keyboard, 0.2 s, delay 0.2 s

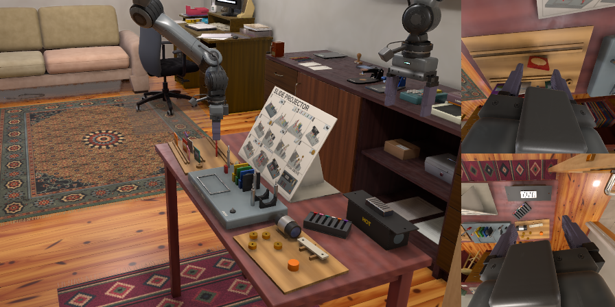R 435 332 1096, 0 100 0, 54 0 -84, 94. L -50 623 1669, 0 100 0, 6 0 -100, 59. Base. Camera 718, 0 39 92, 100 -1 0

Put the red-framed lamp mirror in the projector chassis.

L> d1 f15
